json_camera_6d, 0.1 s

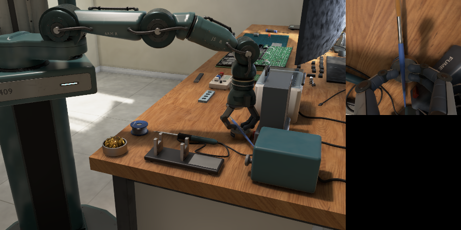R 189 41 966, 1 92 40, 98 -8 17, 15, tips 0 -15 108, 10 14 109, -10 14 109. Camera 446, -1 -92 -40
{"arm": {"position": [0.189, 0.041, 0.966], "rotation": [-0.186, -0.391, 0.902, 0.983, -0.082, 0.167], "gripper": 0.015, "thumb": [0.000, -0.015, 0.108], "index": [0.010, 0.014, 0.109], "middle": [-0.010, 0.014, 0.109]}}

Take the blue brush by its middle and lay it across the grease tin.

{"arm": {"position": [0.189, 0.038, 0.964], "rotation": [-0.186, -0.391, 0.902, 0.983, -0.082, 0.167], "gripper": 0.015, "thumb": [0.000, -0.015, 0.108], "index": [0.010, 0.014, 0.109], "middle": [-0.010, 0.014, 0.109]}}
